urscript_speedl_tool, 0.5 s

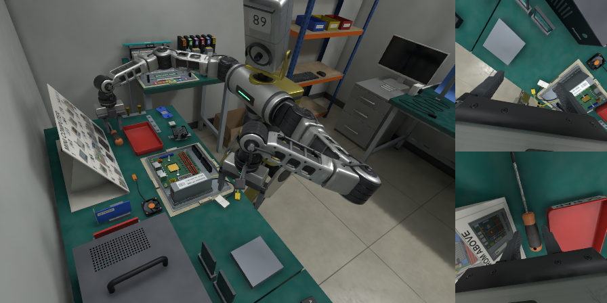R -420 723 936, 4 100 -5, 83 -1 55, 42. L 104 557 470, -1 100 0, -88 0 48, 106. Base. Camera 777, 8 64 76, 99 -13 0

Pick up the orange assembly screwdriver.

speedl(in_tool([0.004, -0.001, 0.066, 0.00, 0.00, 0.00]), a=5) # right
rq_move(158) # right
speedl(in_tool([0.000, 0.000, 0.000, 0.00, 0.00, 0.00]), a=5) # left
rq_move(10) # left
set_base([0.000, 0.000, 0.000])
